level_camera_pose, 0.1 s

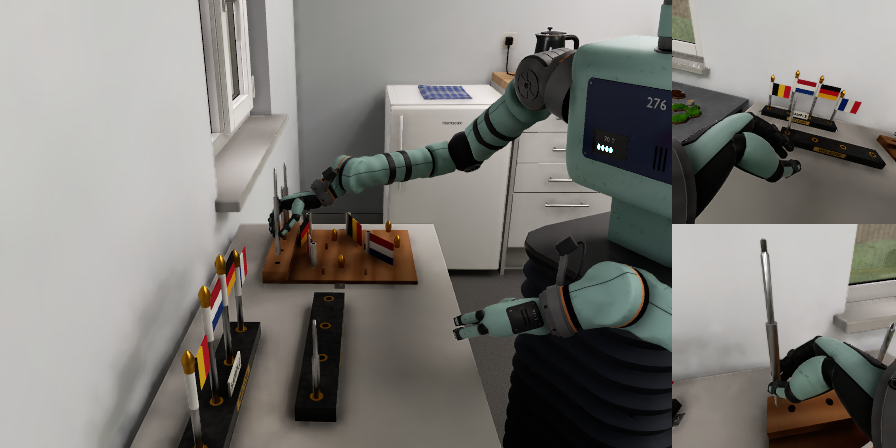R -129 488 1137, -38 63 -68, -88 0 48, 5, tips 13 29 105, 20 47 105, 6 47 106. L 182 443 701, -38 57 73, 88 0 47, 13, tips 13 -26 105, 18 -52 105, 4 -52 105. Base. Camera 589, 0 38 92, 100 1 0
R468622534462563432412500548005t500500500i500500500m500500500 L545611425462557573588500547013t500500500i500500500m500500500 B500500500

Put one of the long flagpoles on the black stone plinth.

R471620523468563429409500540000t501512496i499495498m499494497 Lt500499500
